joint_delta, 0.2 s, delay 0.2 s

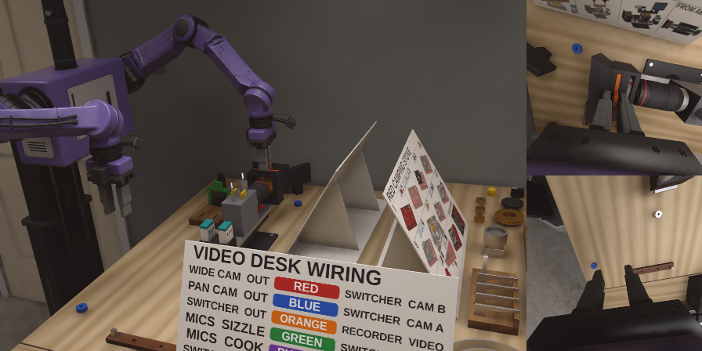R joints 142 74 39 118 70 101 -83, 431 -340 251, 0 -1 -100, 100 -1 0, 36. L joints 124 5 24 75 134 64 10, 591 145 183, 0 0 -100, 1 -100 0, 15. Torso joints 810. Base. Camera 1199 -1226 755, -38 85 -37, 92 38 -8

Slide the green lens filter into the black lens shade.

R500501499501499499501500 L576512499559509521494500 T501 B500500500
